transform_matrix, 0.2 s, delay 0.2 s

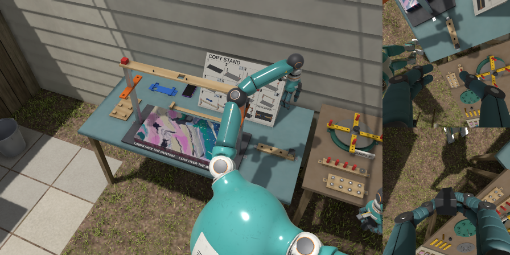R 360 -313 1087, 9 -3 -99, 36 93 0, 25, tips 0 -21 145, 12 21 146, -12 21 146. L 549 273 1205, 1 -12 -99, 100 6 0, 50, tips 0 34 146, 12 -33 147, -12 -33 147. Base. Camera -501 -355 2346, 38 54 -75, 79 -62 -4
right matrix: -0.928 0.360 0.094 0.360 0.358 0.933 -0.034 -0.313 -0.100 0.002 -0.995 1.087; gripper: 0.025; thumb: 0.000 -0.021 0.145; index: 0.012 0.021 0.146; middle: -0.012 0.021 0.146
left matrix: -0.063 0.998 0.009 0.549 0.990 0.064 -0.124 0.273 -0.125 0.001 -0.992 1.205; gripper: 0.050; thumb: 0.000 0.034 0.146; index: 0.012 -0.033 0.147; middle: -0.012 -0.033 0.147
base: 0.000 0.000 0.000

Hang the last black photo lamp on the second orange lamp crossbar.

right matrix: -0.928 0.360 0.094 0.361 0.358 0.933 -0.034 -0.313 -0.100 0.002 -0.995 1.087; gripper: 0.011; thumb: 0.000 0.004 0.134; index: 0.012 -0.002 0.137; middle: -0.012 0.000 0.138
left matrix: 0.524 0.849 -0.066 0.587 0.842 -0.528 -0.108 0.238 -0.126 0.001 -0.992 1.115
